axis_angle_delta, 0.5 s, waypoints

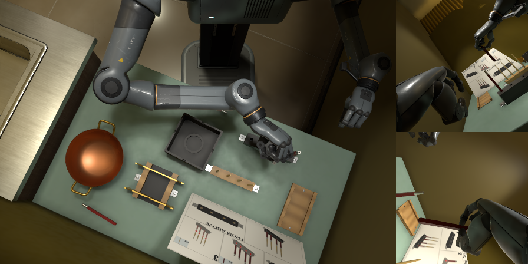R 533 106 242, 84 3 -55, 26 86 44, 0, tips 18 34 107, 25 54 109, 6 45 63, -14 43 57. L 406 354 132, 69 -32 -65, -59 27 -76, 4, tips 17 -31 107, 25 -60 109, 6 -44 75, -13 -41 67. Base. Camera 594 -114 1159, -16 0 -99, 0 100 0

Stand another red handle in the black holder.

right position: -3.3 5.2 -6.1; rotation: -0.51 -0.45 -0.73 20.3; gripper: 0.0; thumb: 0.1 0.5 -0.2; index: 0.0 -0.5 -0.3; middle: 0.0 0.0 0.0; ring: 0.0 0.0 0.1
left position: 0.0 0.0 0.0; rotation: -0.42 -0.37 -0.83 0.1; gripper: 0.4; thumb: 0.0 0.0 0.0; index: 0.0 0.0 0.0; middle: 0.0 0.0 -0.1; ring: 0.0 0.0 -0.1
base: 0.0 0.0 0.0
